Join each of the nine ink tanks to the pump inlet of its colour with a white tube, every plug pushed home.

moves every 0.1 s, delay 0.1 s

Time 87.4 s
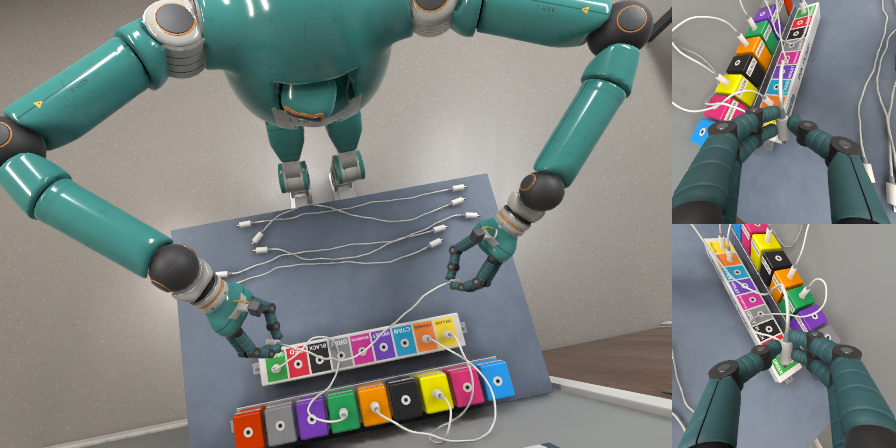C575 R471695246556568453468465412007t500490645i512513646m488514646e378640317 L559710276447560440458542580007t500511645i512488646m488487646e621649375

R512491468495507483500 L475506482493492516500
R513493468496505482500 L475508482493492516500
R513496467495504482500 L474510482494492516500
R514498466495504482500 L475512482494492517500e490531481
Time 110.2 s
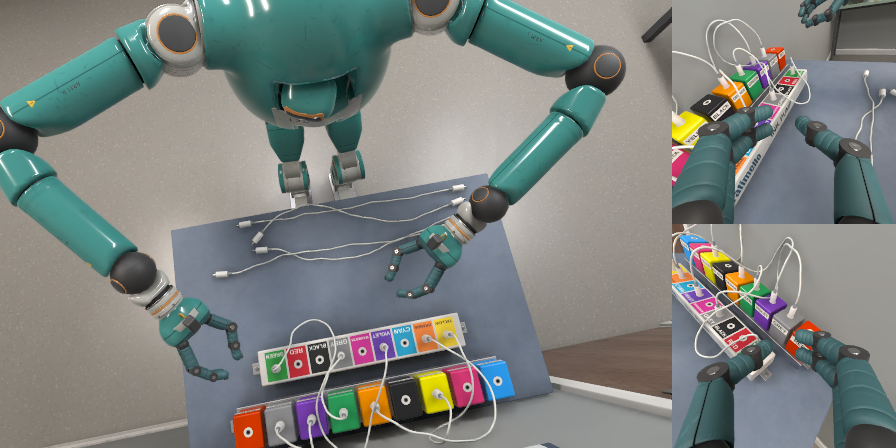C575 R448703239559549436444468424024t500479645i512520647m488520647e364651328 L533710276429541442446522581024t500521645i512480647m488480647e617663364

R492500529509498516500 L526491523507511486500
R492503528510497516500 L526494523507510486500
R492504527510496516500 L527496523507510485500
R492506527510496515500 L527499523507510485500
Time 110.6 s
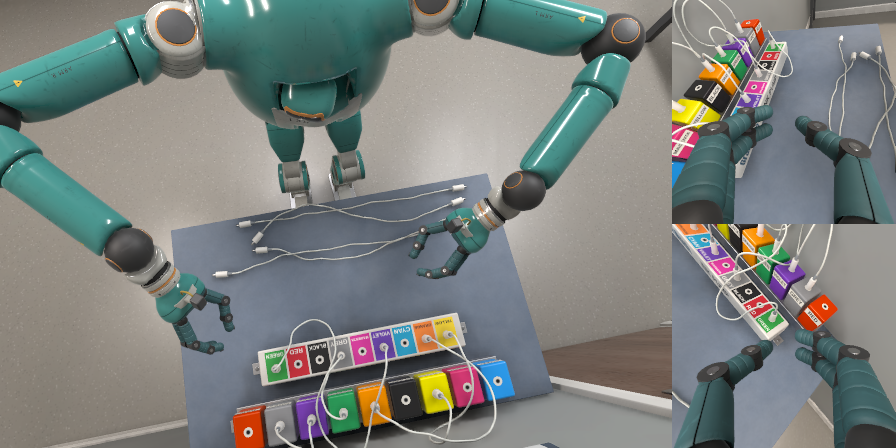C575 R444703251546570445455466418024t500479645i512520647m488520647e363642332 L544707287433561458464523590024t500521645i512480647m488480647e620654372

R492508526511496515500 L527502523507509485500
R492509525511494514500 L527504523507509485500
R492510525511493513500 L527507523507509485500
R492512525511493513500 L526509522507509485500
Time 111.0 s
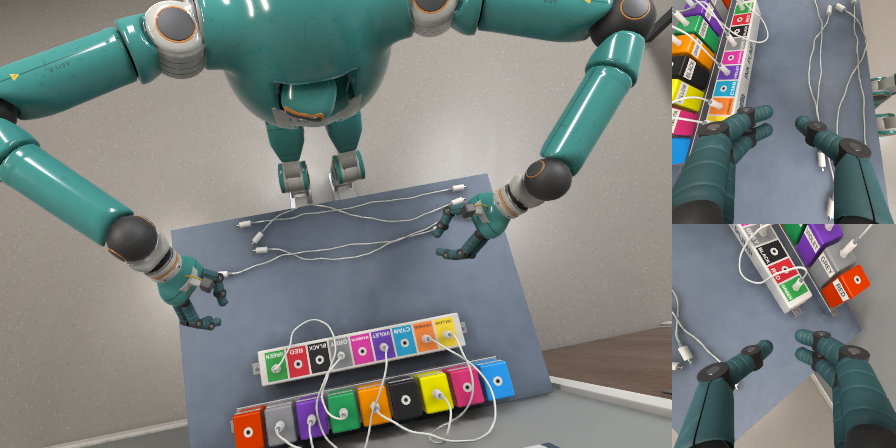C575 R439707263533586460468470410024t500479645i512520647m488520647e363640333 L556709297444578473482520596024t500521645i512480647m488480647e621648378

R493514524511492513500 L525511522507508484500
R493515523511491512500 L525513521506508484500
R492516522511490512500 L525515521506508483500
R492518521510489511500e507500490 L524516521506507483500
